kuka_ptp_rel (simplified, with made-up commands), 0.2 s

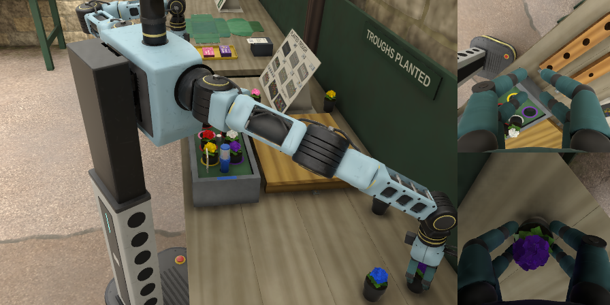R joints 82 76 -122 45 -60 53 -55, 386 -705 57, 13 -9 -99, -95 -28 -10, 40, tips 19 -27 131, 19 29 132, -19 29 131, -19 -28 131. L joints 96 98 -88 129 -85 97 53, 334 377 251, 0 0 -100, 93 37 0, 16, tips 18 16 131, 19 -16 131, -19 -16 131, -19 16 131. Torso joints 745. Base. Camera -383 -895 862, 49 64 -59, 80 -59 2

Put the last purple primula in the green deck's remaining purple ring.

R: PTP_REL {A1 0.49, A2 0.35, A3 -0.02, A4 0.45, A5 -0.54, A6 0.19, A7 0.26}
R: GRIP(22.8)
R: SET_thumb({thumb_x 0.0, thumb_y -3.3, thumb_z 0.0})
R: SET_index({index_x 0.0, index_y -2.8, index_z 0.1})
R: SET_middle({middle_x 0.0, middle_y 1.6, middle_z 0.1})
R: SET_ring({ring_x 0.0, ring_y 3.7, ring_z 0.1})
L: PTP_REL {A1 0.00, A2 -0.05, A3 0.00, A4 -0.02, A5 0.00, A6 0.01, A7 0.03}
L: GRIP(16.4)
